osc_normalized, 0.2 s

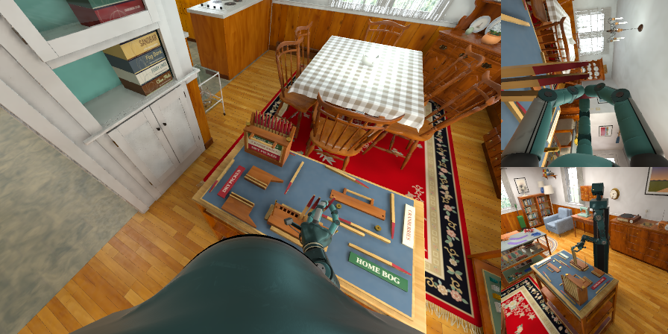R 359 -257 1107, 87 -50 1, -29 -50 82, 8, tips 0 -9 151, 8 5 150, -16 9 153. Base. Camera 103 1 1679, 59 1 -81, 1 -100 0

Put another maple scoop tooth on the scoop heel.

[0.005, 0.001, -0.013, 0.000, 0.000, -0.028, 1.00, 0.000, 0.000, 0.000, 0.000, 0.000, 0.000, 0.000, 0.000, 0.000, 0.000, 0.000, 0.000]
